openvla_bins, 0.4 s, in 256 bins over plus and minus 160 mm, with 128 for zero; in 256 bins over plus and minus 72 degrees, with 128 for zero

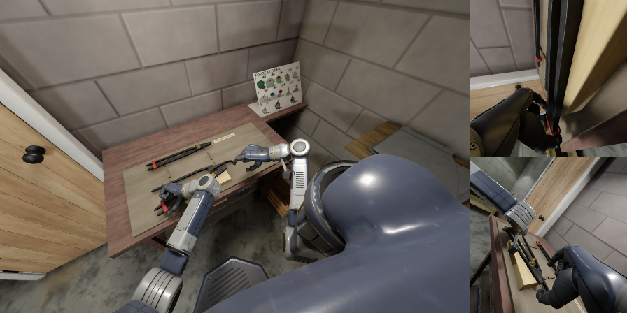R 28 41 659, -49 48 72, -85 -43 -29, 32, tips 15 14 125, 15 80 125, 6 44 74, -10 41 66, -21 39 60. L -283 198 640, -62 77 14, 63 60 -49, 33, tips 16 -12 124, 16 -74 126, 7 -45 63, -10 -43 55, -22 -42 51. Base. Camera 668, 0 -64 -77

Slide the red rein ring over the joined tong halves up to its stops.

128 128 128 128 128 128 87 128 128 128 128 128 128 128 128 128 128 128 128 128 128 128 128 128 128 128 128 128 109 127 130 128 128 121 128 128 129 135 128 130 132 128 130 131 128 128 128
